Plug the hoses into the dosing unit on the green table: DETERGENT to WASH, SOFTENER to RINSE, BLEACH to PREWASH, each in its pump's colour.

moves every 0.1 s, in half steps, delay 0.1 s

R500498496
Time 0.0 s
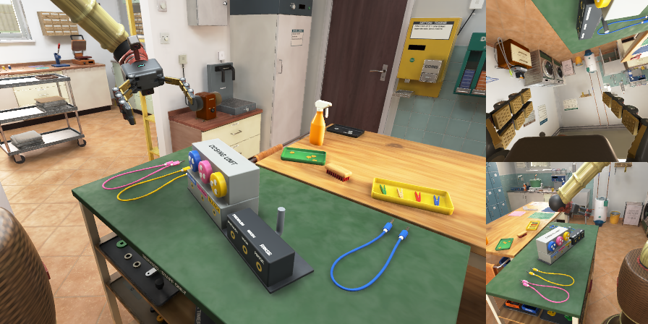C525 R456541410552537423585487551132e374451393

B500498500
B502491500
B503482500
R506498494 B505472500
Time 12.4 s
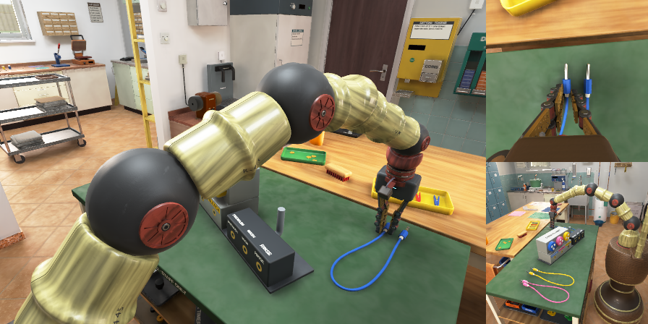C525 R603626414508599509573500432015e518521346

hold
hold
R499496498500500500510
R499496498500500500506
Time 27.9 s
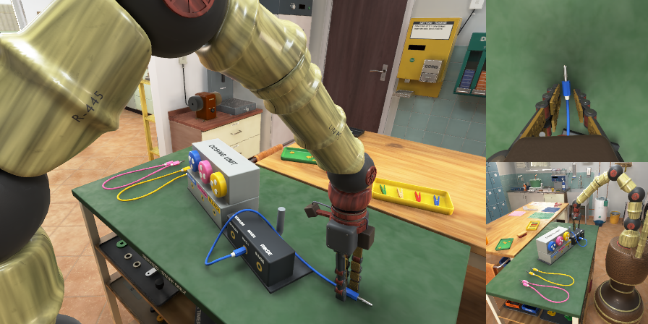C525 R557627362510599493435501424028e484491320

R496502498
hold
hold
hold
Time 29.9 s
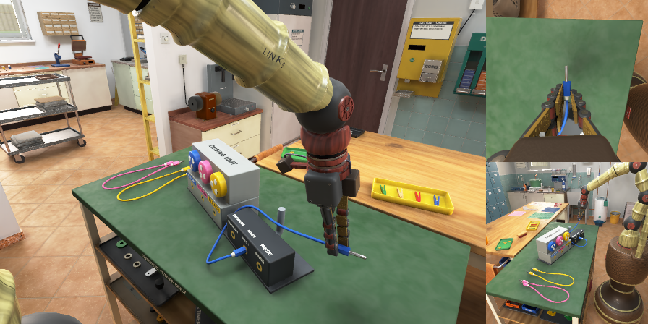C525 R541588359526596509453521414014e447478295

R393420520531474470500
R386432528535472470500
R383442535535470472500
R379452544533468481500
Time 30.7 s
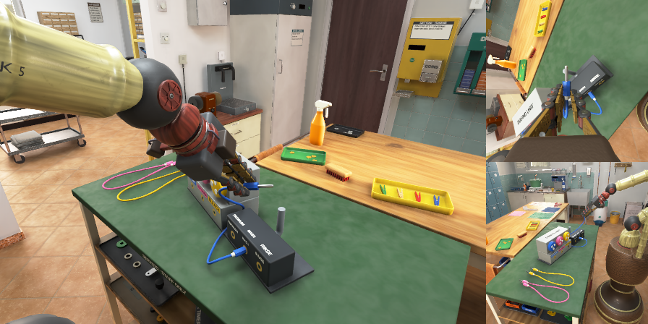C525 R495569376537575555499560420014e421490250

R387508584502466508500
R392520588495466508500
R395526590488468507500
R400534594475470508500
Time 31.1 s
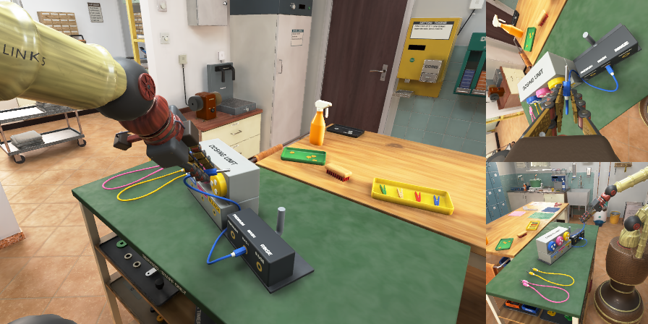C525 R474572392522578559514557419014e436485255

R407540597465472507500
R416546597459474506500
R421552594457476502500
R428556590459478501500
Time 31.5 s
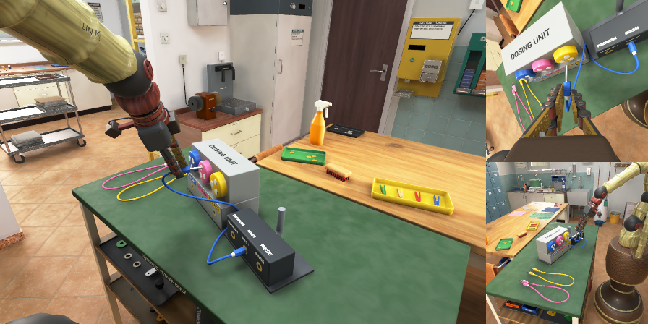C525 R457581411511592538528534410014e445478288

R432560589460480499500
R438566588464480498500
R443574588470482497500
R450584584477482497500
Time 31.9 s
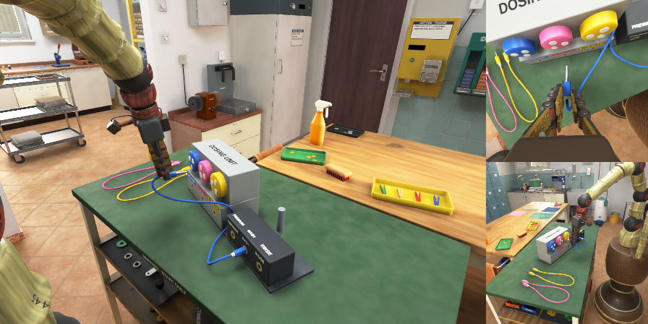C525 R443597432510599511542506409014e444482325

R456588582485484498500
R468584568492486498500
R480574552497490499500
R492556530503494501500
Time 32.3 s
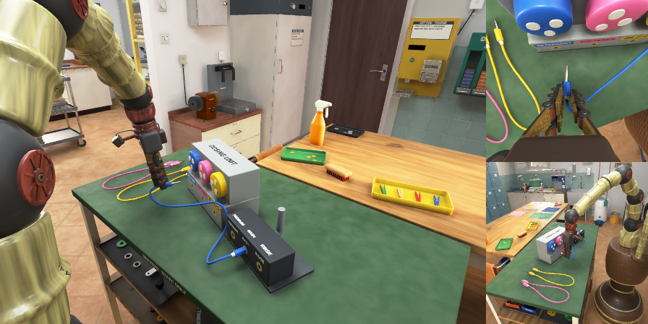C525 R437613444511599505549498413014e440493348

R500538516504496502500
R503518505
hold
hold
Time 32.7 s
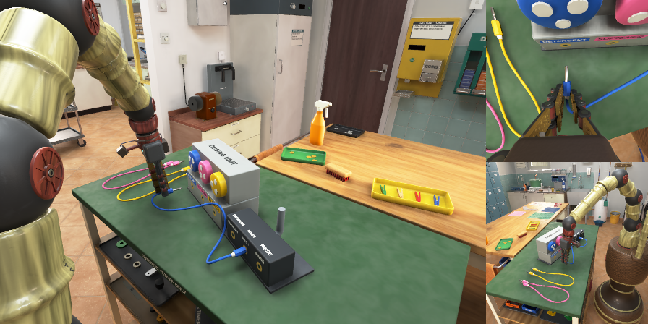C525 R437618447510599506551500414014e440495352

hold
R501498497
hold
hold
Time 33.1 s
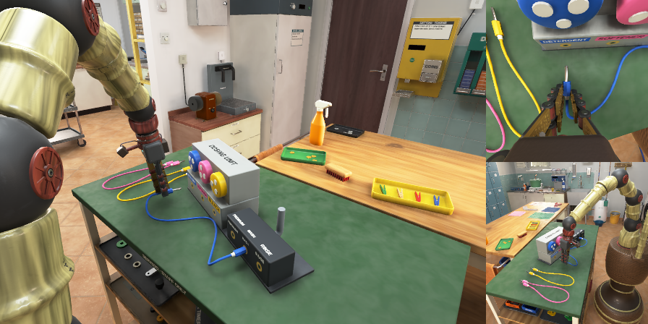C525 R437619447510599506551500414014e440495352

R511496503
R523496507502498499500
R528496511
R528496511501498497500
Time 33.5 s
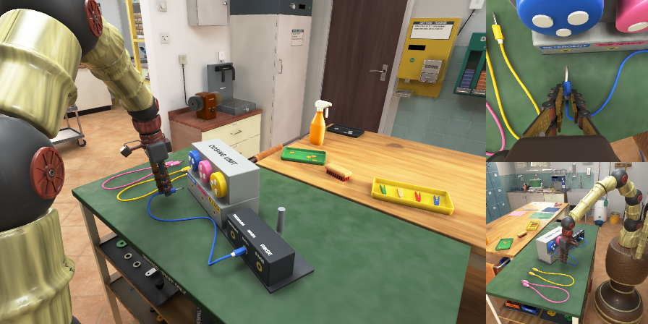C525 R440619448510599507551500414014e441496353

R525496511
R522496510
R520496509
R517496506
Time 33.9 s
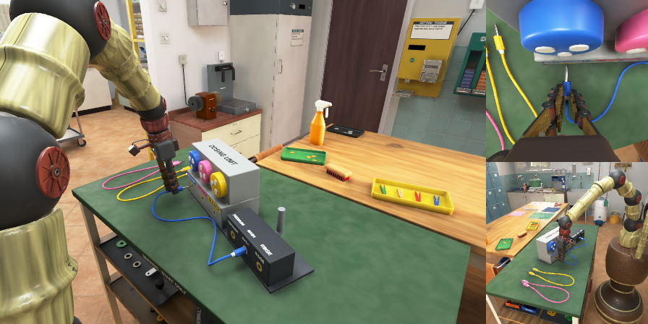C525 R445619451511599507552500414014e443497355

R511496503
hold
hold
hold
R511496503
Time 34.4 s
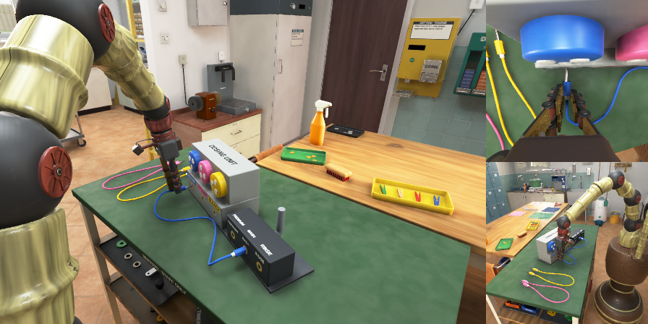C525 R446619452511599507552500415014e443497355

R522494510
R526494512502500499500
R522494510
R519494508
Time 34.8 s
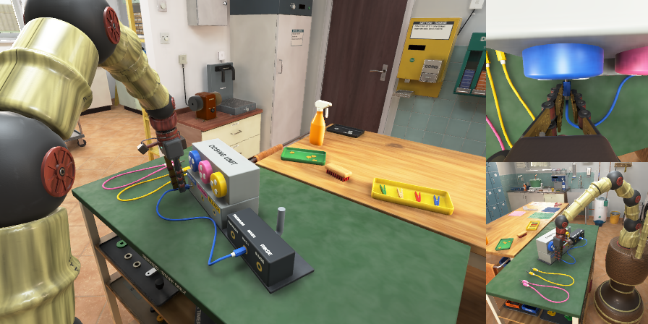C525 R449619454511599507552500415014e445498357

R520494509502500496500
R519494508
R516494507
R515492505
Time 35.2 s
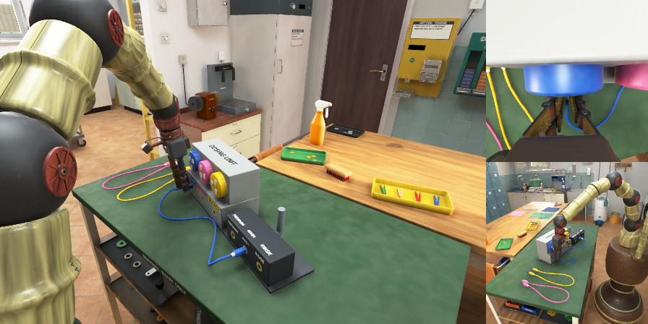C525 R451619455511599506552500415014e446499358

R516492507
hold
hold
R504496500
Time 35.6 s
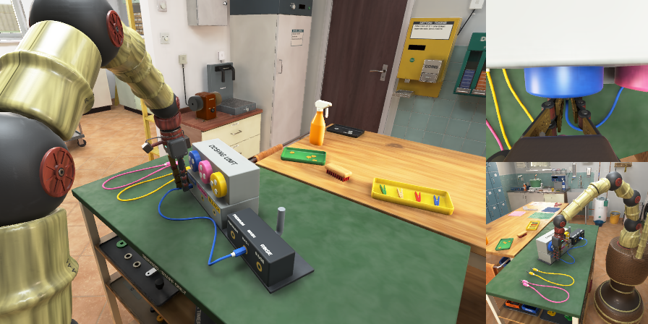C525 R452619455510599506553500415014e446499358

R495496496502502499500
R494496494
hold
R497496495502500499500
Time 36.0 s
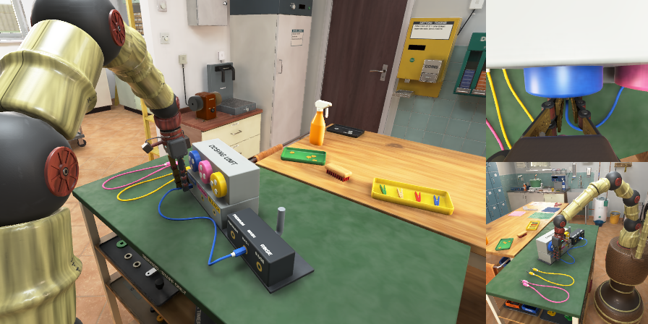C525 R451619455511599506552500415014e446498358

hold
hold
R500496496
hold
R498496497
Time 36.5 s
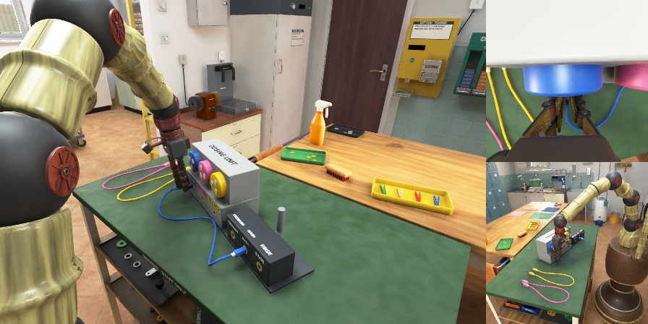C525 R451619455511599507552500415014e445498357

hold
R498496497500500500514
R497496495
R494496494
hold
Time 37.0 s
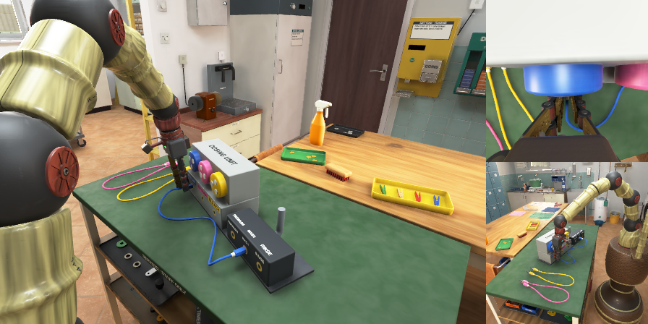C525 R451619455511599507552500415015e445498357

hold
hold
R501496497
R491478493
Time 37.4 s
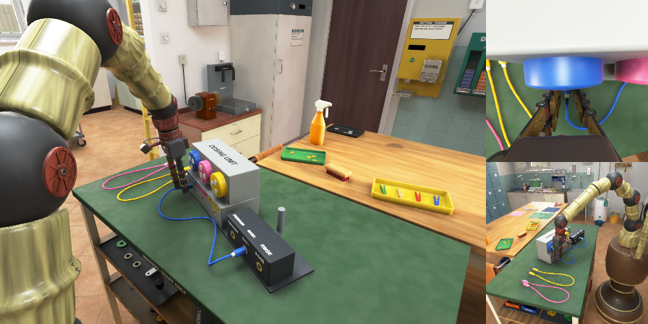C525 R451619455511599507552500415028e445498357

R478456490500496500500
R460430499500490500500
R443418510500484500500
R437424542501478502500
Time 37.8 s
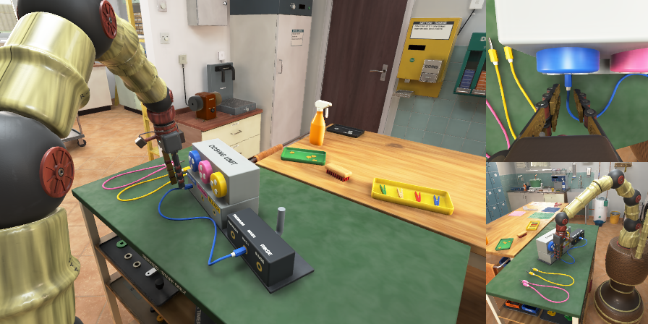C525 R445610455511599507556500417028e442495353

R441448570500474500500
R456486594498474501500
R468516603498476501500
R481536588500480500500
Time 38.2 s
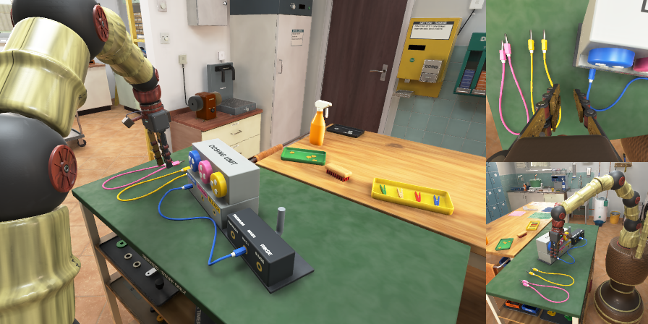C525 R434602470509599508569500428028e439503366

R487540568502486499500
R492534542503492501500
R496524525503496501500
R499514510
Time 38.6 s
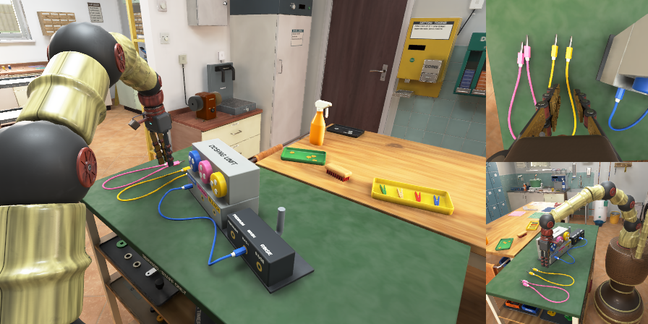C525 R431610483508599509575500434028e437512375

hold
hold
R501498497
hold
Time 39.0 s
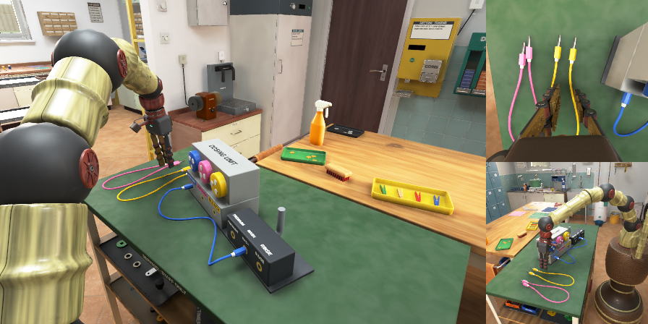C525 R431611484508599509576500434028e437512376

hold
hold
R502494496
hold
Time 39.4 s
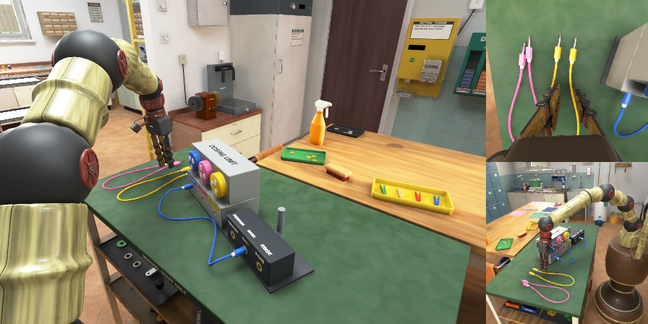C525 R431611484508599509576500434028e437512376

hold
hold
B500501499
B499507496
B498517492
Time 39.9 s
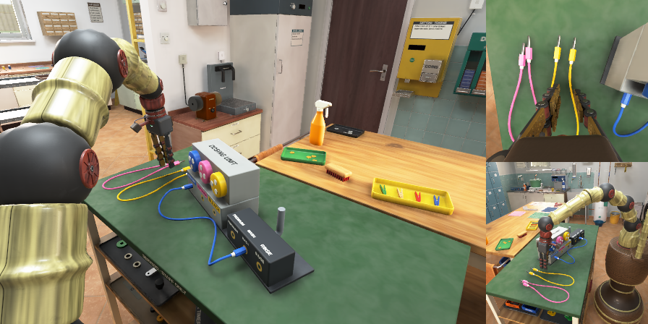C525 R432611484508599509575500434028e437512376

B497529488
R496500500 B496538484
B495545481
B495549479
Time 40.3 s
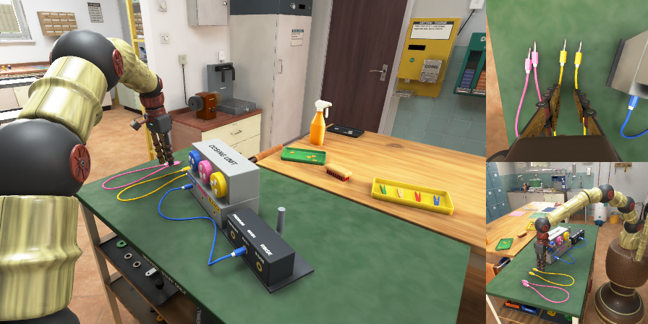C525 R429612492508599509573500432028e429513385

B495551478
B495551478
B495549480
B495544482
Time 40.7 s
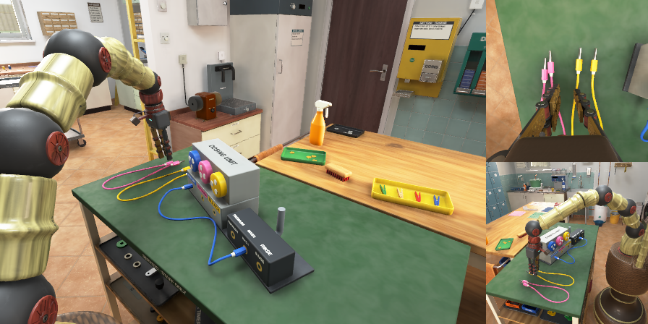C525 R425611504509599508569500427028e419512397

B496536485
B497526489
B498516493
hold
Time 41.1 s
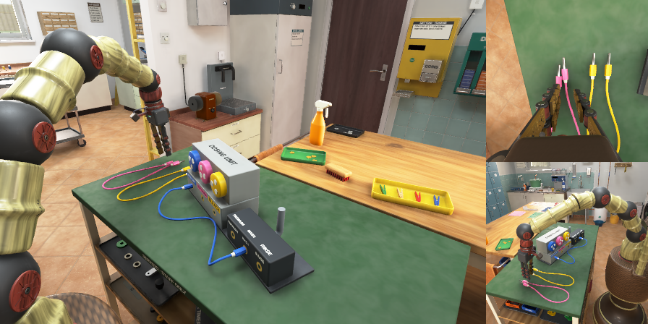C525 R422611513509599508566500425028e413512404

hold
hold
hold
hold
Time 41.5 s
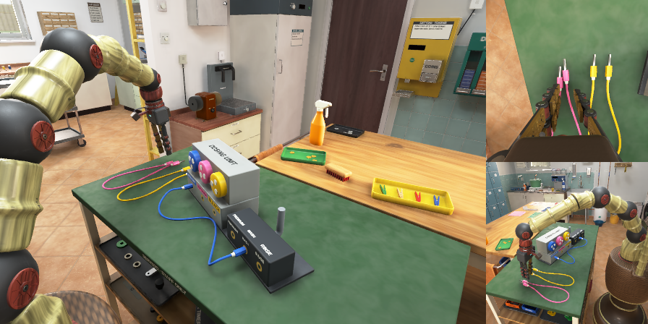C525 R423611513509599508566500424028e413512405

R490508487
R484518473500498500500
R477528462500496500500
R477530465500494500500
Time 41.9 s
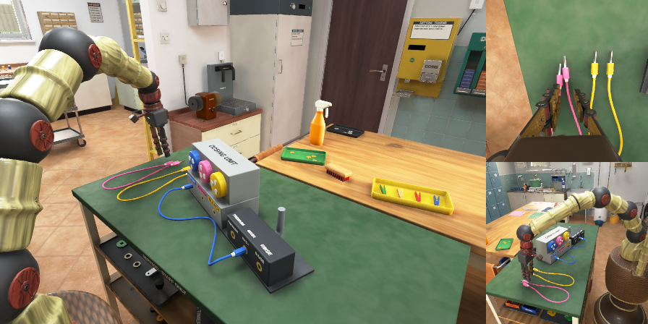C525 R420614510509599508566500425028e412511402

R478538467500494500500
R481542472500494500500
R488538479
R495528491
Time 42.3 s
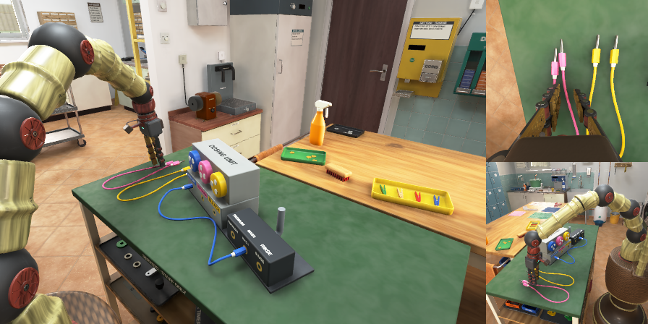C525 R416623504509599508569500428028e410510401

R500518496
R499512498
R498502504
R497498514
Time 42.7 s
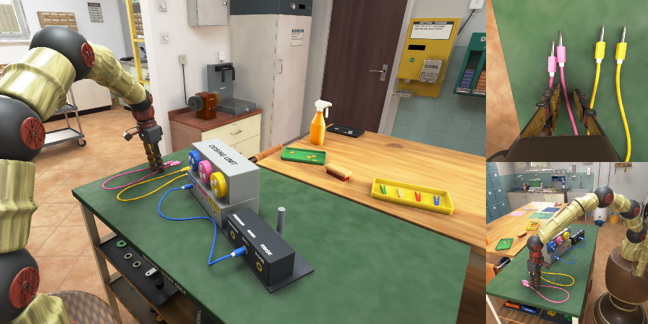C525 R416627504509599508569500428028e410512402

R502498522
R505498525
R508498516
hold
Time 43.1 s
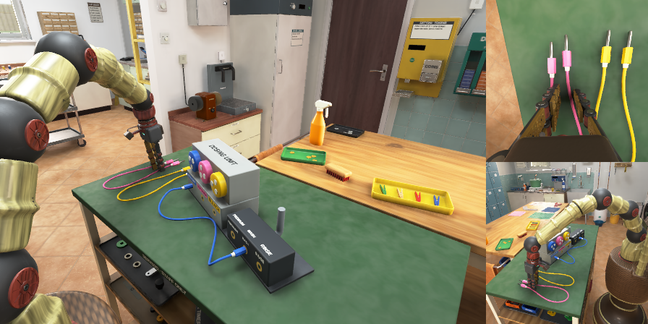C525 R416627509509599508569500428028e410515406

hold
hold
hold
R514496501
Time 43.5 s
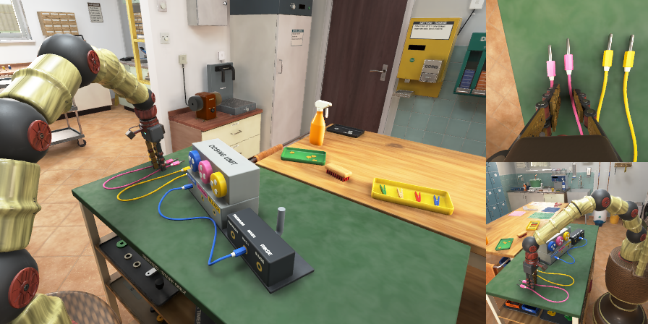C525 R416627509509599508569500428028e411515405

R530496508
R542496519
R540496528
R533496527
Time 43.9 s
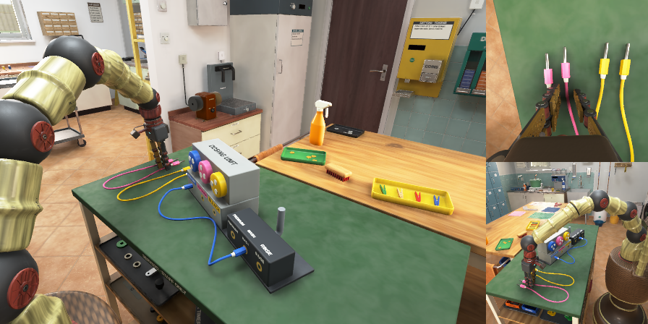C525 R422627512509599508569500428028e414518408

R521498520
R510498508
hold
hold
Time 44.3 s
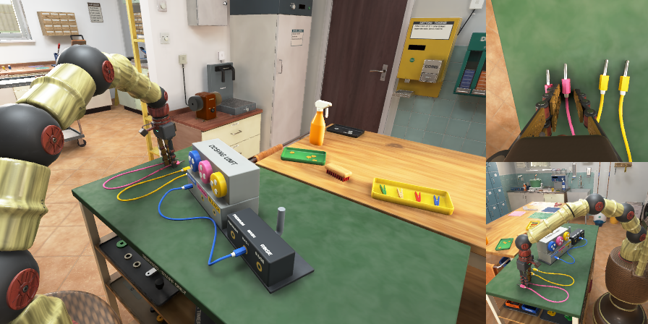C525 R426627516508599508569500428028e415520410

R501500497502500499472
R500500500
hold
hold
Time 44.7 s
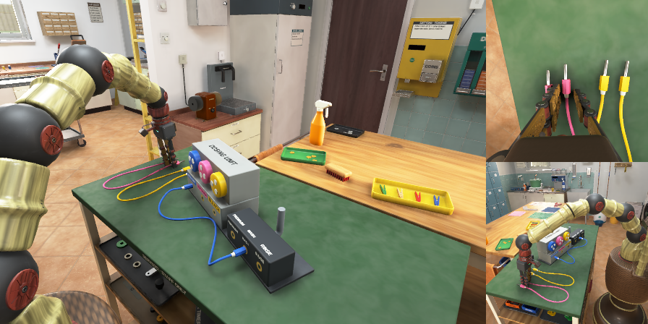C525 R426627516509599509569500428027e415520411

hold
hold
hold
hold
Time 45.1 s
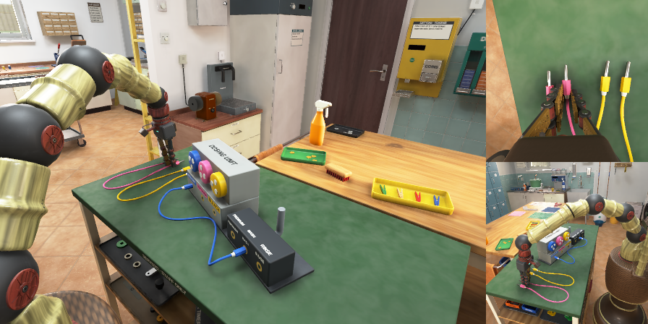C525 R426627516509599509569500428014e415520410

hold
R498470492
R494438490
R485396483504502500500
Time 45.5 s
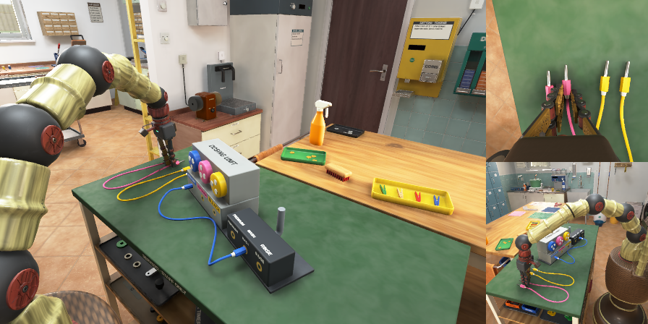C525 R426625516509599509569500428014e415518409

R476378472507504500500
R471368466515506502500
R470372462523508503500
R472376456530510503500
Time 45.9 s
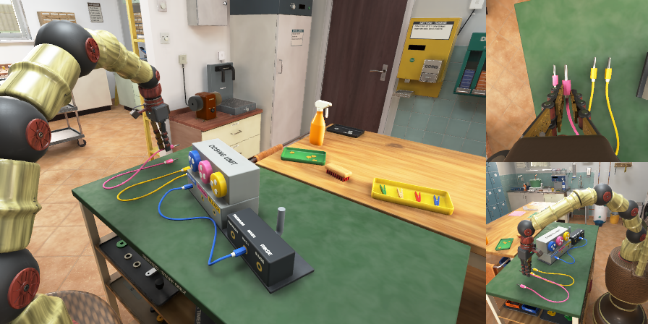C525 R421598510509598519566508426014e412502394

R471376452535512505500
R471378447543514509500
R472380442547516512500
R473384435549518515500
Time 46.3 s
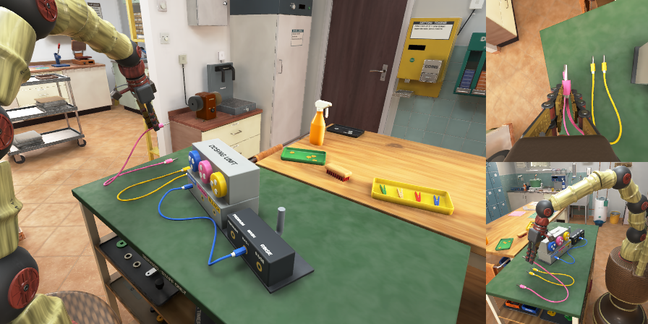C525 R416577502507591542559530425014e410485366

R474384429548518518500
R477390426540518520500
R482394420529518522500
R486406410516518523500
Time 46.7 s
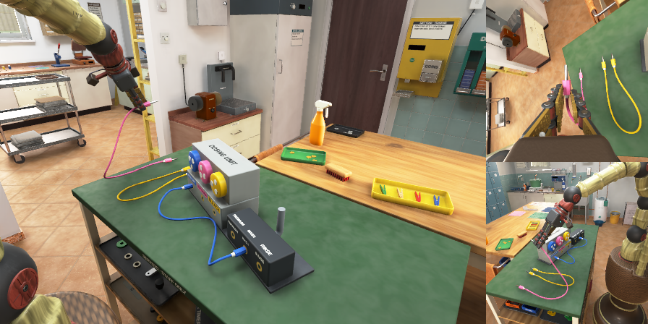C525 R411555488504574567544559432014e409478335

R493418399505518520500
R507448386498518515500
R523482379496518512500
R537524382491516508500
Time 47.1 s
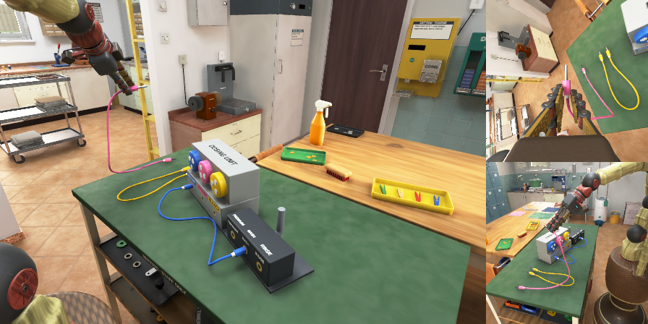C525 R411542467504571570527567431014e409477311

R547554395485514502500
R553582413471512499500
R555598425460510496500
R558608437449504493500
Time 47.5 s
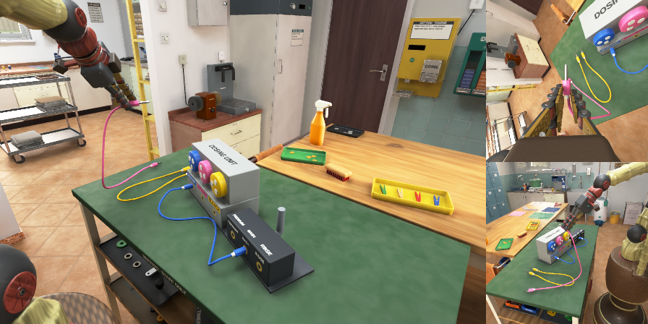C525 R420553447508579561519559421014e408478303

R559612444444498492500
R560612452445492491500
R558616456449486493500
R555618460457480495500
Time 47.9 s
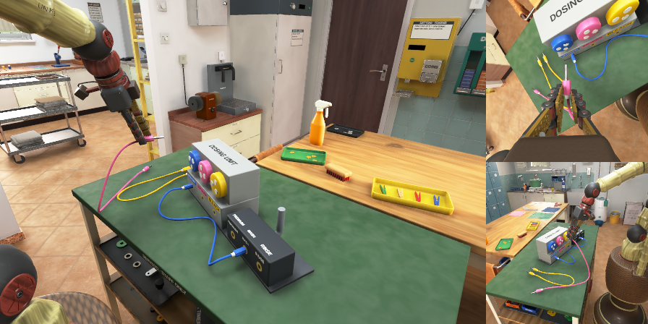C525 R432576437512595530524527407014e409477320

R555618463463476496500
R552618467472474496500
R551614472482472497500
R542600477489476497500
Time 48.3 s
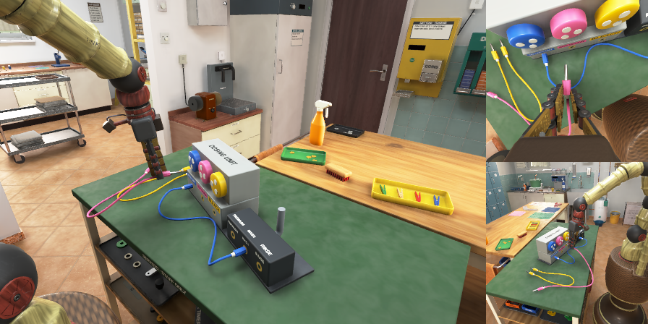C525 R443600431510599509540504408014e413480337

R533582485493480497500e522514557
R521558492498488497500e517510544
R511538496499494498500e512508532
R505516497e506506518
